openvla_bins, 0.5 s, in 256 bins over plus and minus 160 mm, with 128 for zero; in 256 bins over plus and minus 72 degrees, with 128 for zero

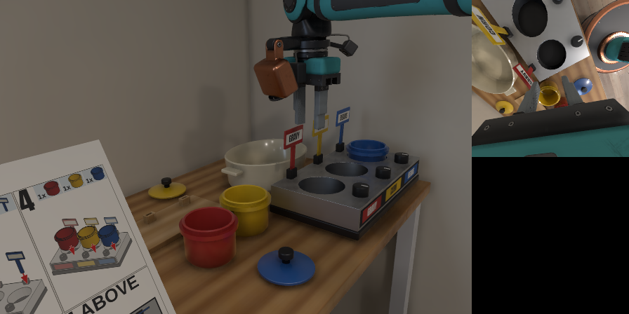R 145 -73 734, 5 95 32, 53 24 -81, 44. Camera 380, -4 -95 -31

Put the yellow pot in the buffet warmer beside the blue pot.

69 187 102 128 126 127 102
